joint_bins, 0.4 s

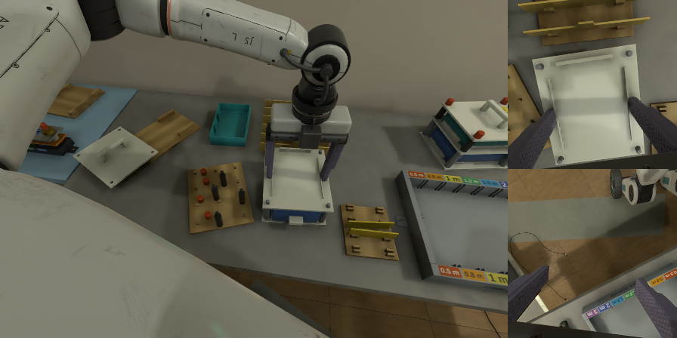R joints 139 88 -116 116 -78 109 -132, 329 -425 218, 0 0 -100, 30 95 0, 128. L joints 102 27 -109 98 -80 75 92, 459 104 82, 0 0 -100, 42 -91 0, 109. Torso joints 332. Base. Head 29 52. Camera 136 36 495, 54 30 -78, 48 -88 0

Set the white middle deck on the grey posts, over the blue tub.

128 128 128 128 128 128 128 255 128 128 128 128 128 128 128 255 128 128 128 128 128 128
